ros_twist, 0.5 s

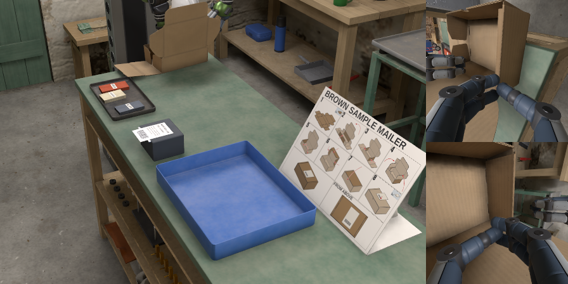R 569 14 960, -5 72 -69, -15 68 72, 0, tips 0 -1 141, 12 1 144, -12 2 144. L 553 133 964, 14 -70 -70, -4 70 -71, 0, tips 0 8 144, 12 -5 146, -12 -4 146. Base. Camera 2642 -863 1878, -76 37 -54, 44 90 0

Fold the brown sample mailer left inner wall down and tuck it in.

right_twist: {linear: {x: -0.012, y: 0.055, z: 0.045}, angular: {x: 0.00, y: -0.05, z: -0.03}}
right_gripper: {position: 0.034}
right_thumb: {thumb_x: 0.000, thumb_y: -0.064, thumb_z: 0.019}
right_index: {index_x: 0.000, index_y: 0.059, index_z: 0.014}
right_middle: {middle_x: 0.000, middle_y: 0.056, middle_z: 0.013}
left_twist: {linear: {x: -0.068, y: -0.080, z: 0.013}, angular: {x: 0.71, y: -0.27, z: 0.12}}
left_gripper: {position: 0.036}
left_thumb: {thumb_x: 0.000, thumb_y: 0.033, thumb_z: 0.002}
left_index: {index_x: 0.000, index_y: -0.036, index_z: 0.001}
left_middle: {middle_x: 0.000, middle_y: -0.038, middle_z: 0.001}
cmd_vel: {linear: {x: 0.000, y: 0.000}, angular: {z: 0.000}}
